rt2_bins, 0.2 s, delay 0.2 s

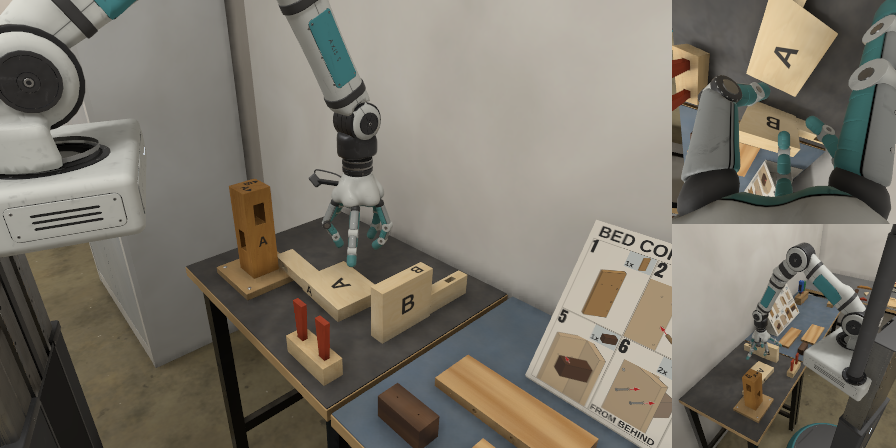R 544 133 966, 0 0 -100, 98 -18 0, 61, tips 0 -40 147, 111 -36 131, 22 31 147, -22 31 147, -112 -37 129. Base. Camera 220 -682 1434, 29 85 -44, 94 -34 -4

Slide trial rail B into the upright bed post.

0 135 119 129 128 128 100 114 128 127 128 128 128 128 129 129 128 127 129 128 128 128 128 128 128 128
